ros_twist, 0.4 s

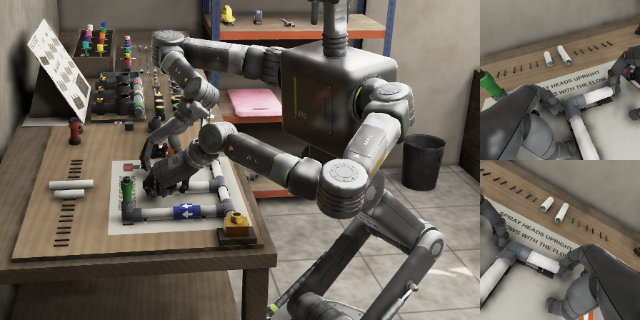R 455 -161 892, 10 19 -98, 88 -47 0, 42, tips 15 18 124, 21 75 125, 7 75 125, -10 40 66, -21 40 60. L 502 -46 893, -18 -41 -89, -92 40 0, 52, tips 14 -13 124, 20 -79 125, 6 -80 126, -10 -40 66, -22 -39 59. Base. Camera 1194 1227 1571, -53 -75 -38, -82 57 2

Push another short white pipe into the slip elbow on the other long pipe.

right_twist: {linear: {x: 0.006, y: 0.009, z: 0.000}, angular: {x: 0.00, y: 0.00, z: 0.00}}
right_gripper: {position: 0.042}
right_thumb: {thumb_x: 0.000, thumb_y: 0.000, thumb_z: 0.000}
right_index: {index_x: 0.003, index_y: -0.001, index_z: -0.001}
right_middle: {middle_x: 0.000, middle_y: 0.000, middle_z: 0.000}
right_ring: {ring_x: 0.000, ring_y: 0.000, ring_z: 0.000}
right_little: {little_x: 0.000, little_y: 0.000, little_z: 0.000}
left_twist: {linear: {x: 0.000, y: 0.002, z: -0.001}, angular: {x: 0.00, y: 0.00, z: 0.00}}
left_gripper: {position: 0.053}
left_thumb: {thumb_x: 0.000, thumb_y: 0.000, thumb_z: 0.000}
left_index: {index_x: 0.003, index_y: 0.000, index_z: -0.002}
left_middle: {middle_x: 0.000, middle_y: 0.000, middle_z: 0.000}
left_ring: {ring_x: 0.000, ring_y: 0.000, ring_z: 0.000}
left_little: {little_x: 0.000, little_y: 0.000, little_z: 0.000}
cmd_vel: {linear: {x: 0.000, y: 0.000}, angular: {z: 0.000}}
